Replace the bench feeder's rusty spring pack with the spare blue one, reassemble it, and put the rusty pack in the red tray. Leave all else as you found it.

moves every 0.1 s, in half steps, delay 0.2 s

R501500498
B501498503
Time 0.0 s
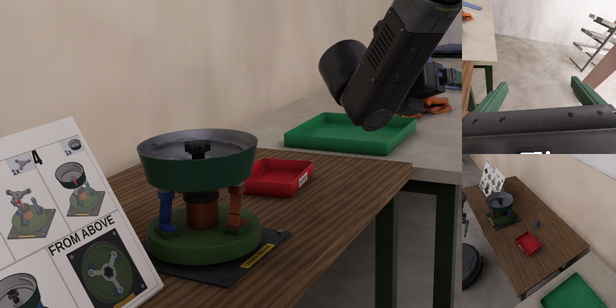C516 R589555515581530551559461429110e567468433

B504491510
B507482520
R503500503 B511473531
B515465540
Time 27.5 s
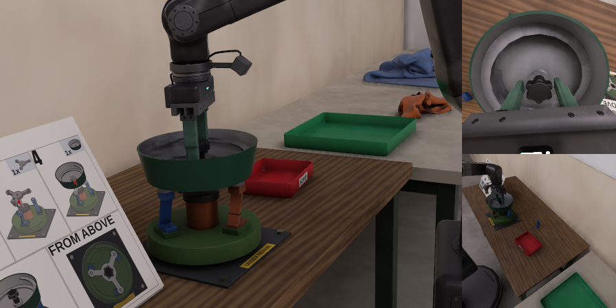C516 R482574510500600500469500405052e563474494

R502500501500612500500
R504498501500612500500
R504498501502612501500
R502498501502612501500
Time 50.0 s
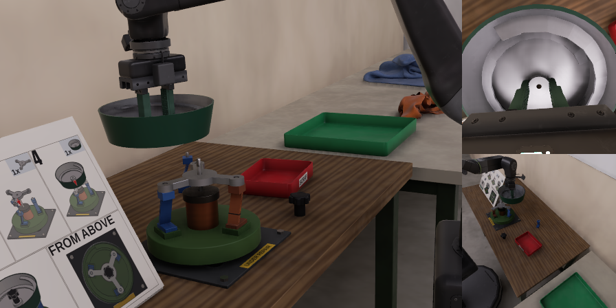C516 R462567528501600499579500561033e549482501

R432532566501496503500
R433538562499496502500
R439548558500496500500
R443560553
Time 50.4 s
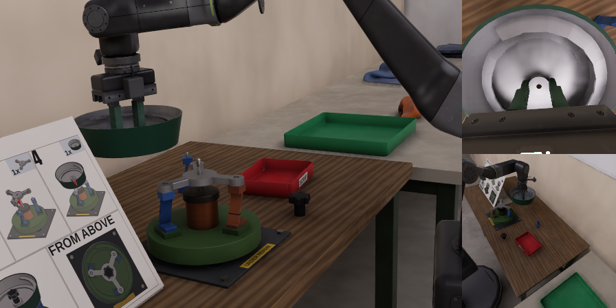C516 R446575543501600500577500564033e533495508

R453572546501496503500
R463582536
R475588525500498500500
R482590515500498500500
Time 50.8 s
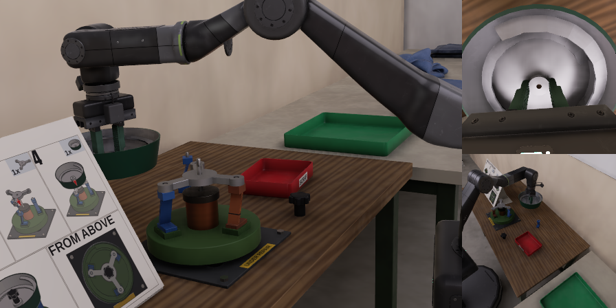C516 R435590553501600500575500566033e519514515

R491578508
R499556502
R503526499
R503504499
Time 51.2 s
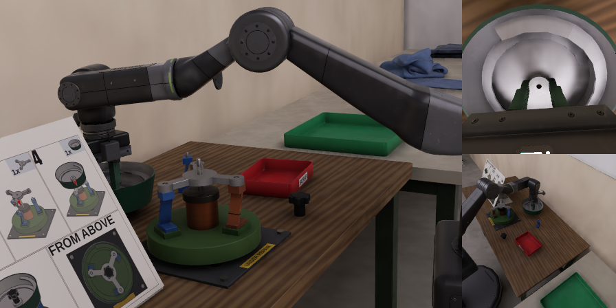C516 R431609557501600500574500567033e513527519

hold
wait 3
R503494497
hold
hold
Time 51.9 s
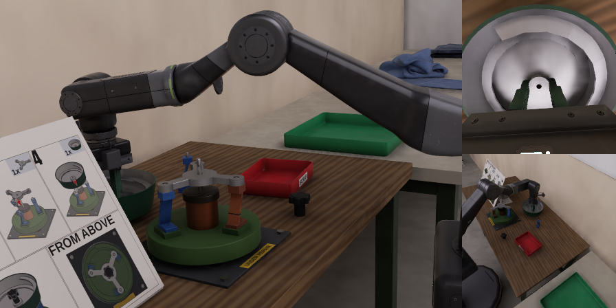C516 R431611557501600500574500567033e512528519

hold
R502500501
R500508500500498500500
R500514500
R503516499500500500521
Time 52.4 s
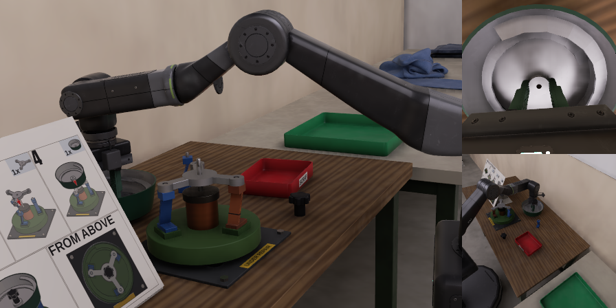C516 R431612556501600500574500567033e512528519

R503508499
R503500499
hold
hold
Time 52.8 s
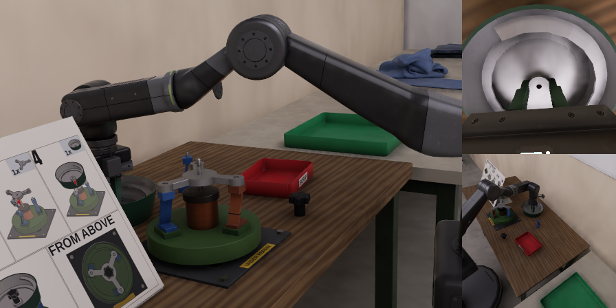C516 R431615556501600500574500568034e511530519

hold
R502500501
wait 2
R502476501
R503450499
R503434499
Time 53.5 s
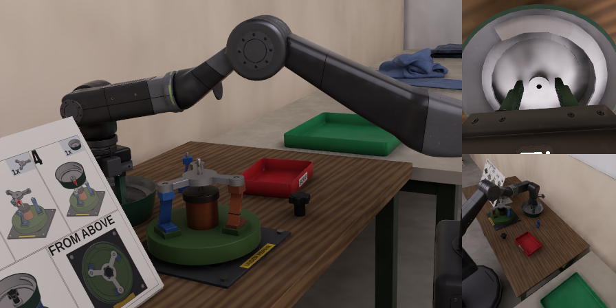C516 R431615556501600500574500568054e511530519

R505434497502500501486
R511428493506502502500
R522420484510504501500
R543422472518506502500
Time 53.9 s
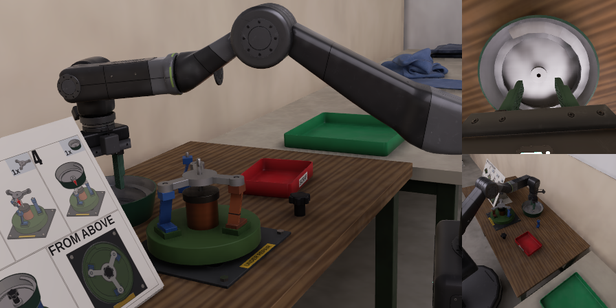C516 R431602556500600501574499567054e513525518

R562430459524506504500
R571438450527506507500
R576446449530504510500
R576454447532500513500
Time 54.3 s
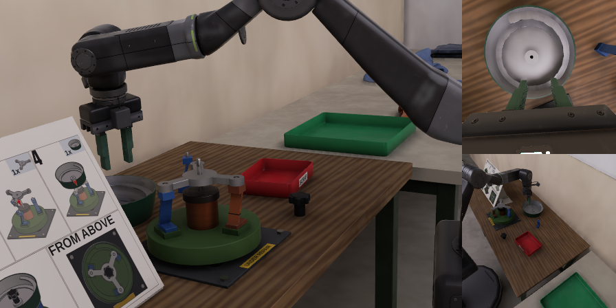C516 R441586550498599515577492564040e524506511

R578456443532496517500
R578460443530490518500
R578460443525486519500
R576462441520480521500
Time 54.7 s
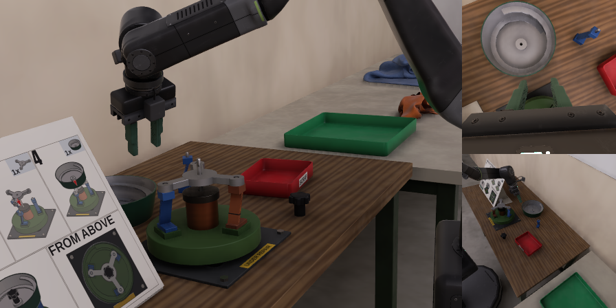C516 R457576538486592537577486562040e543485498

R577464439514476521500
R578466437508472520500
R576468435505470516500
R579474431500468513500
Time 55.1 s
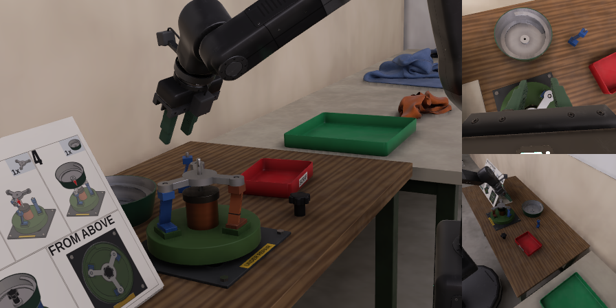C516 R473568525466582546569489572040e567472492

R579486431494470511500
R574512436491472508500
R563536443492476504500
R538554462494482500500
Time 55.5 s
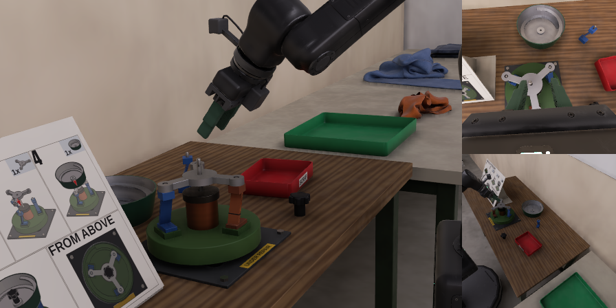C516 R490564510448578535552496585040e591465491

R514556483494488498500
R501538496496494499500
R500514500
hold
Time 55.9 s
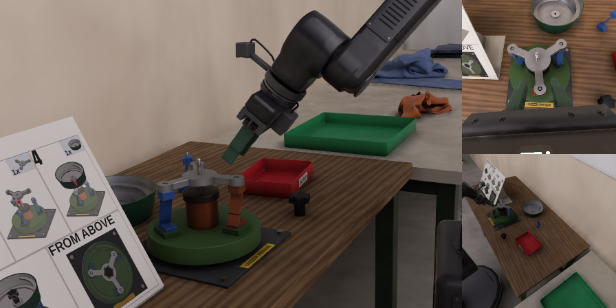C516 R496574503444579526541500591040e595465492

hold
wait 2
R499502502
hold
R499500502
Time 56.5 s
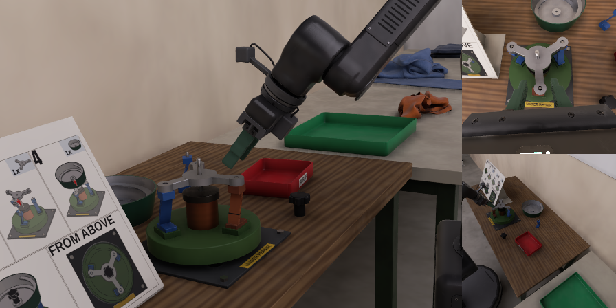C516 R496575503444579525541500591040e594465492

hold
hold
R492512506
R482524509
R480528510
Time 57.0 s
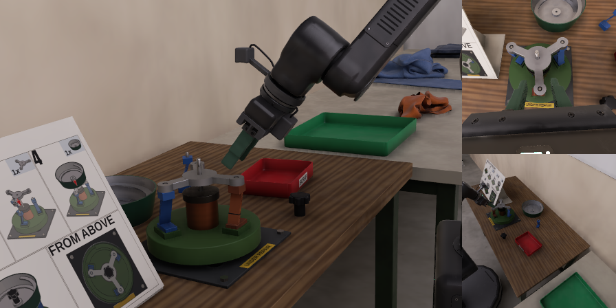C516 R496575503444579525541500591040e593465492

R483522507
R487520508
R487520506
R492512504
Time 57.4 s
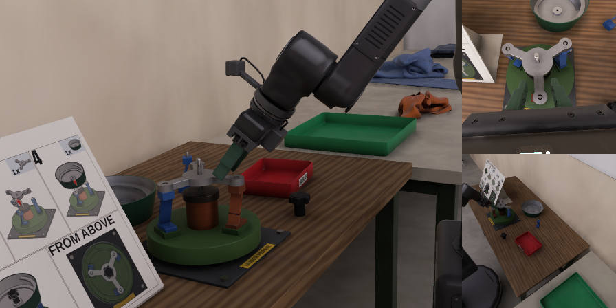C516 R492581505444579525541500591040e585466492

hold
hold
R502498501500500500460
hold
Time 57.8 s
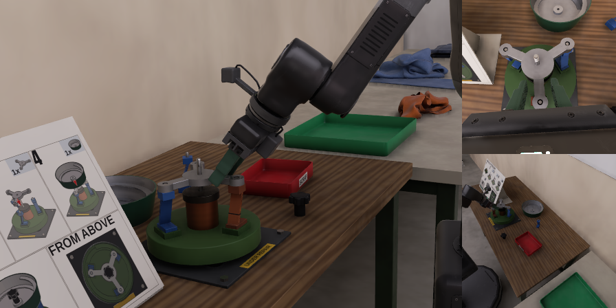C516 R490583506444579525541500591040e581467492

hold
hold
hold
hold
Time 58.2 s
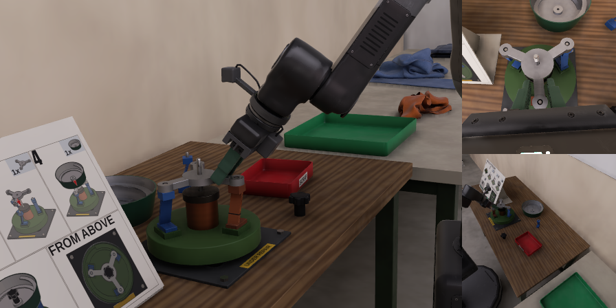C516 R490583506444579525541500591018e581467492

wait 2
R502474501
R501450503
R502434501
R502432507
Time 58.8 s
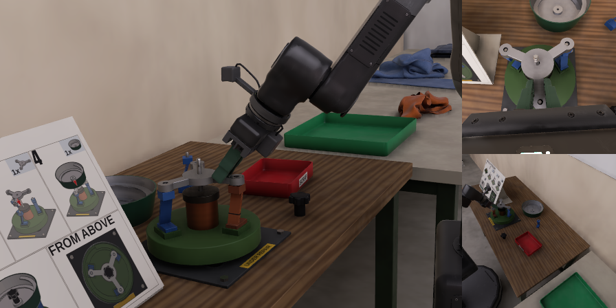C516 R490581506444579525541500591017e583467492

R503438535501504503500
R503450566501510503500
R505474592500514500500
R505498607500518500500
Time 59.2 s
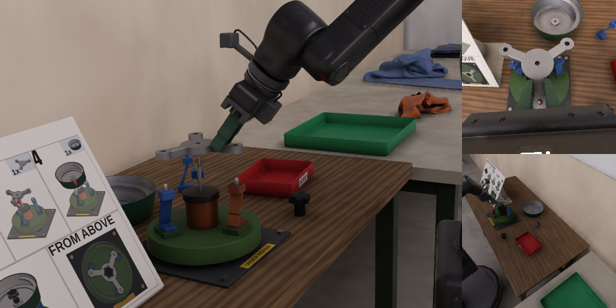C516 R491568509444579525542500591017e594465492

R505516613502520501500
R507524612502522501500
R507528612502526501500
R508530610502528501500
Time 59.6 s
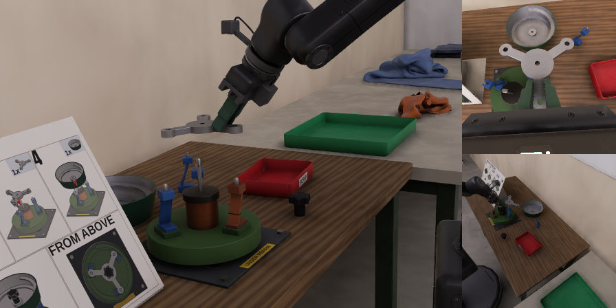C516 R491566530448579532552500585017e593465495

R508532610502528501500
R508532610500528500500
R509532608500530500500
R509532608502532501500
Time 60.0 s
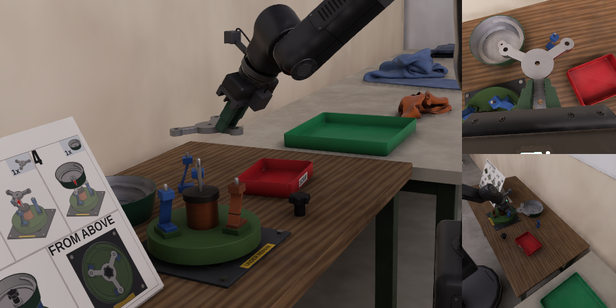C516 R493573554455579541568500574017e582467501

R509534608502530501500
R509534608502530501500
R509534606502530501500
R509536606502528501500
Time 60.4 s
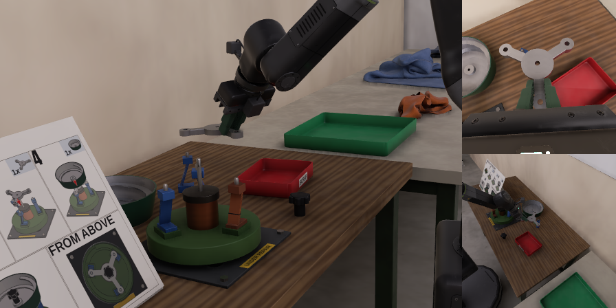C516 R494580577465579550582500557017e571472511

R509538606502528501500
R510540604502526501500
R509542602502524501500
R507546599502522501500
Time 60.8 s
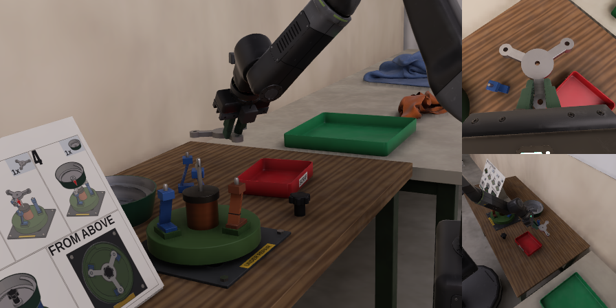C516 R496589600477579556592500538017e560480524

R507554593502520501500
R506562584502516501500
R505562561502512501500
R503556535502508501500
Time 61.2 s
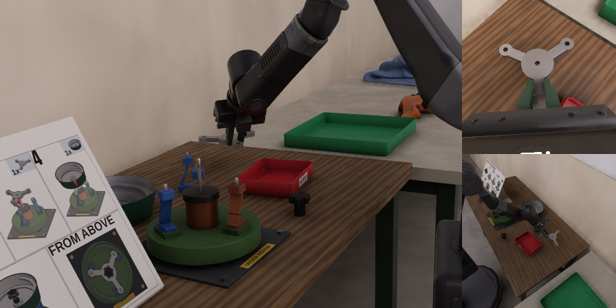C516 R498599621486579559597500523017e552491538

R500532513
hold
hold
hold
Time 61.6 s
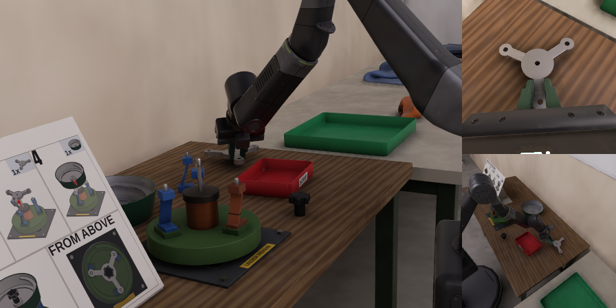C516 R498610631490579560599500517017e547500547

hold
hold
R501496496
R502496494
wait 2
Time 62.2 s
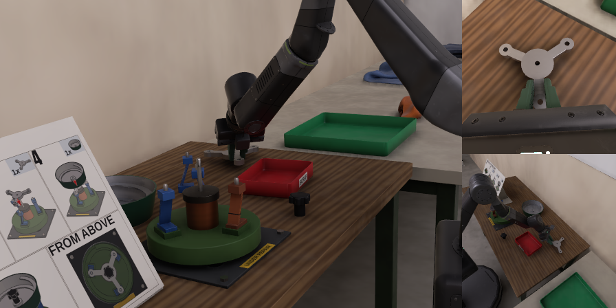C516 R498610631490579560599500517017e547500547

hold
R501504498
R501512498
R501516498
R501516498499500502523
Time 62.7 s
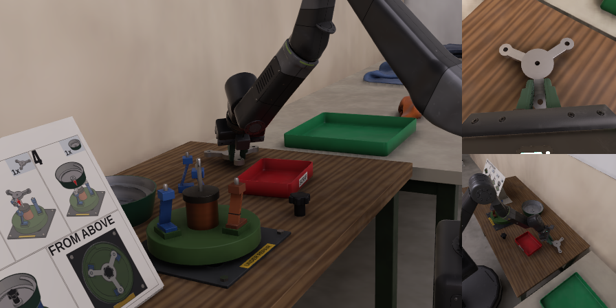C516 R498611630490579560599500517017e547500547

R503508499
R503502499
hold
R501500498
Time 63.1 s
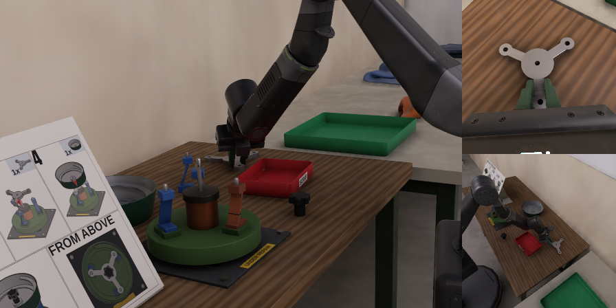C516 R498614630489579560599500517017e546502549

hold
hold
hold
R504478482
R506458468
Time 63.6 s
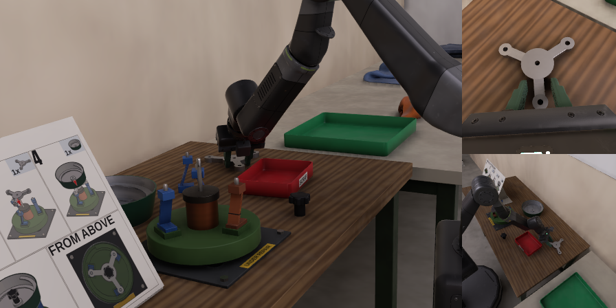C516 R498615630489579560599500517040e546502549

R507442460499506504500
R508440456497516510500
R505438439491536520500
R507440420486556531500
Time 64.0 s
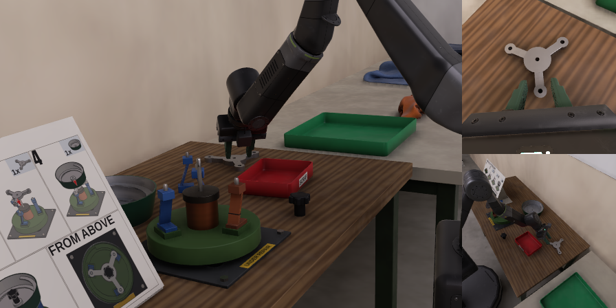C516 R499606624490579560599503513040e549496544

R507450410481570538500
R507462410478576541500
R505472413476580541500
R504478417475580538500
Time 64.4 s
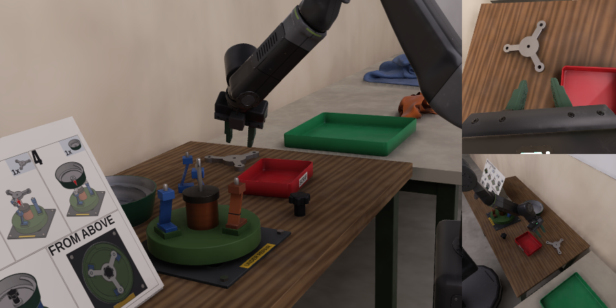C516 R501594608494584554592525471040e554486531

R505482422475582536500
R504484423474582534500
R503486425472582533500
R501486427471582530500
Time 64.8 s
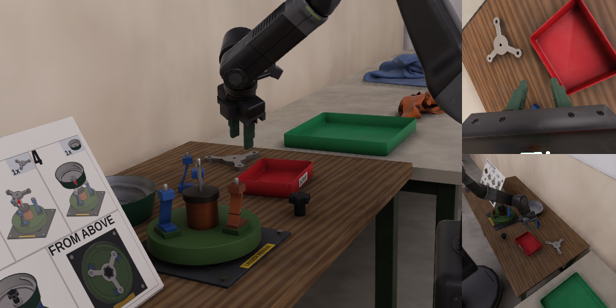C516 R501590591498591541550536421040e558480522

R501486427468584527500
R501486427467584525500
R502488425466582520500
R502486425463582517500
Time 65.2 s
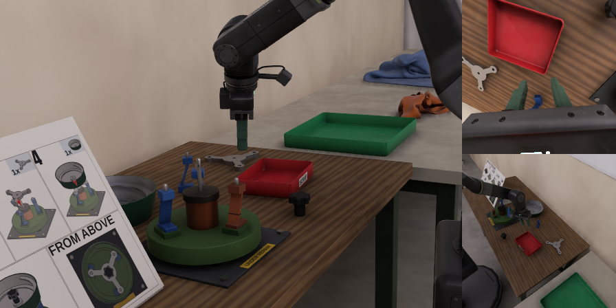C516 R502587575496598521487521403040e562477517

R500484424460582514500
R500484424458582512500
R501484420456580507500
R500482418453578503500
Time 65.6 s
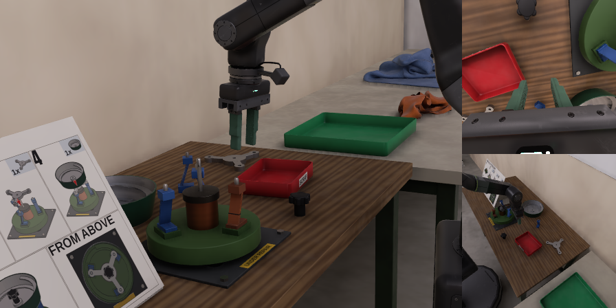C516 R502584559490600498433492427040e567474514

R498480415449576500500
R500480411446576497500
R500480405444572492500
R500478399440568489500
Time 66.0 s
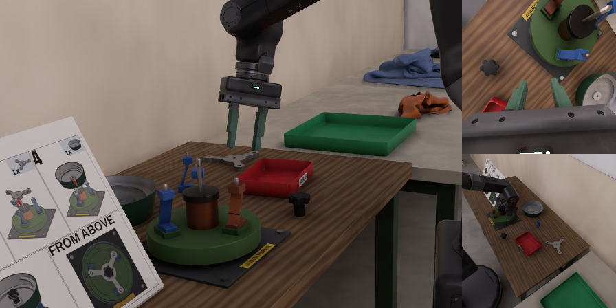C516 R501581541480594472405474481040e572471511

R498478392441562487500
R496484389446552486500
R495494406458536488500
R496504429471524491500
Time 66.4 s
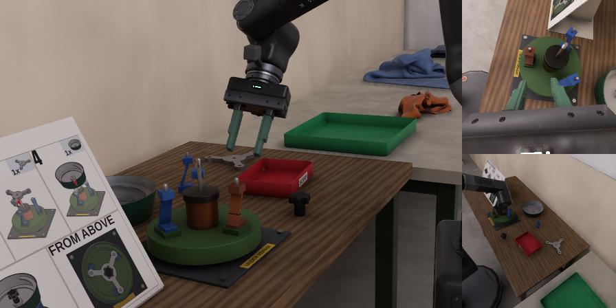C516 R501577519468579448408487536040e577469509

R498506461485512495500
hold
R500500500
hold
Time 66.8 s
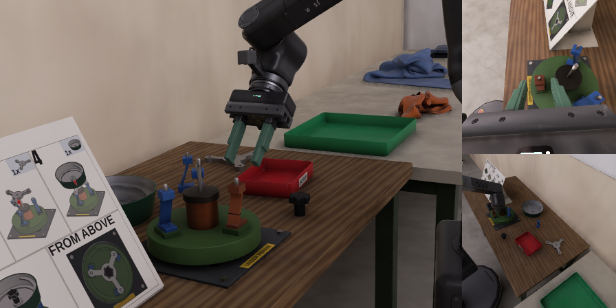C516 R500577507464571440414500551040e578469507

hold
hold
hold
R502500501
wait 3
R497518489
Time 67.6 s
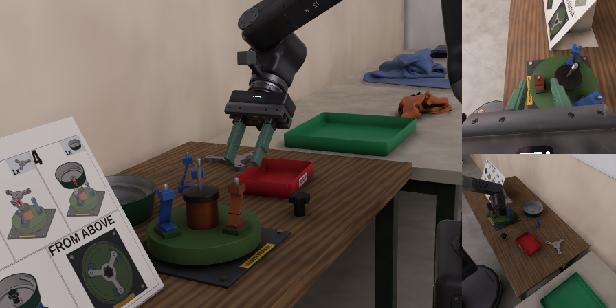C516 R500577507464571439414500551040e578469507

R492536480500502500500
R488540479
R490532480
R491528482
R492528485
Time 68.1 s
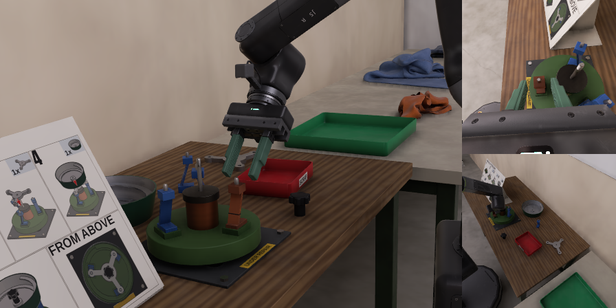C516 R498583504464571440414500552040e573471508

R497518491
hold
hold
R502498501500500500460
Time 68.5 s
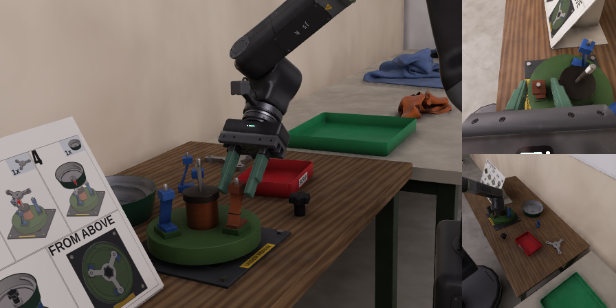C516 R496589501463571440414500552040e568472508

hold
hold
hold
hold
hold
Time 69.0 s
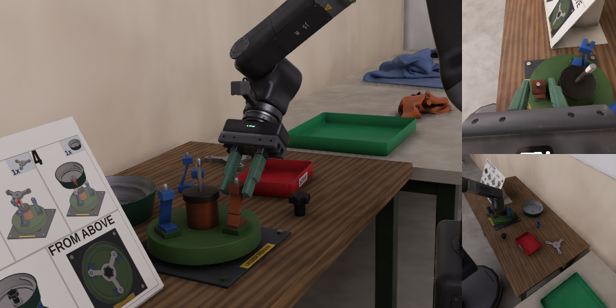C516 R496589501464571440414500552022e568472508

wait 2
R502474501
R506452508499502502500
R519452538499510502500
R529466571498518499500
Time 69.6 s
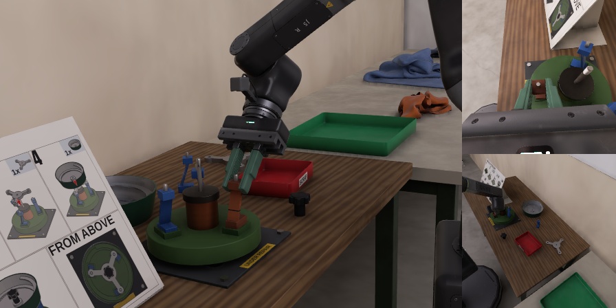C516 R496585501464571440414500552021e570472508

R530484594500526500500
R524496600500532500500
R512504599500536500500
R500508597500538500500
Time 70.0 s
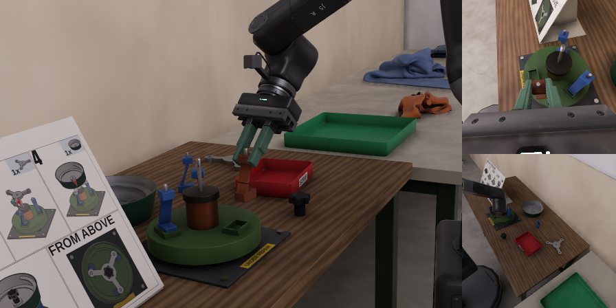C516 R502580517454571446423500564021e578469509

R482510593500538500500
R469510589500538500500
R455514584503536499500
R448520582502536501500
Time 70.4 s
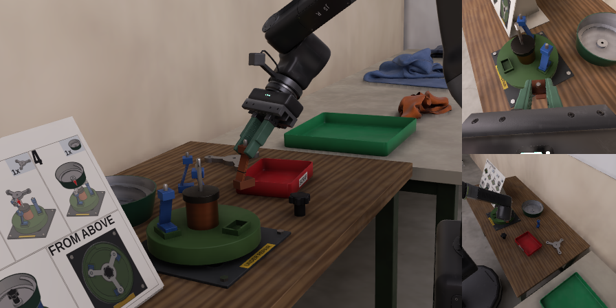C516 R500582538441570460444500583021e579470515

R442534576500534500500
R441546565500532500500
R457552543502522501500
R479550520502514501500
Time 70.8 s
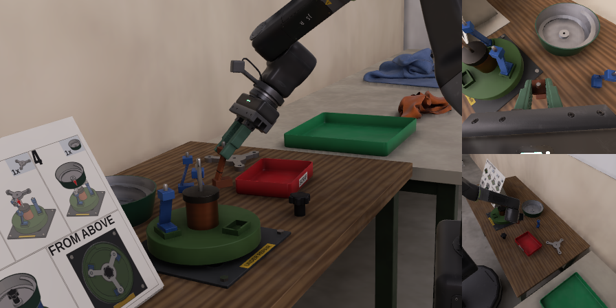C516 R488588555434571476466501594021e572474523

R494530506
hold
R501498496
R501498496
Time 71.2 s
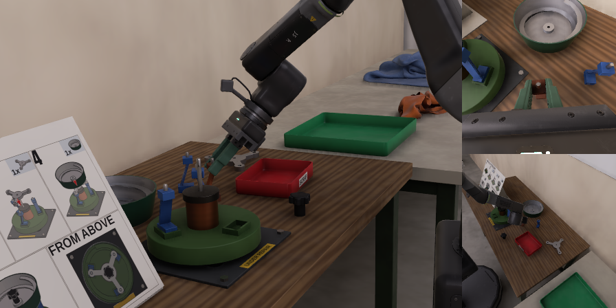C516 R484596560432571483475500597021e564479528

hold
hold
hold
R501496498
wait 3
R501506498
